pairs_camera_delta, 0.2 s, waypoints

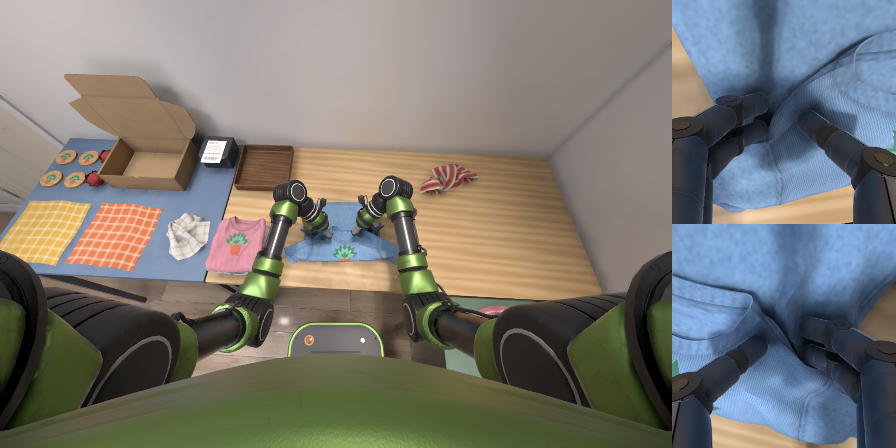R 108 31 914, 0 45 89, 91 -36 18, 24, tips 0 -21 145, 12 20 147, -12 20 146. L -65 41 909, 1 45 89, 91 36 -19, 21, tips 0 19 146, 12 -19 147, -12 -19 147. Base. Head 0 63. Camera 852, 0 -45 -89

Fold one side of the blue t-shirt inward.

R: position x=-4 y=+2 z=-1 grip=-8 thumb thumb_x=+0 thumb_y=+4 thumb_z=+0 index index_x=+0 index_y=-5 index_z=+0 middle middle_x=+0 middle_y=-4 middle_z=+0 | L: position x=+4 y=+1 z=-1 grip=-10 thumb thumb_x=+0 thumb_y=-6 thumb_z=+0 index index_x=+0 index_y=+5 index_z=+0 middle middle_x=+0 middle_y=+5 middle_z=+0 | base forward=+0 left=+0 turn_left=+0.0
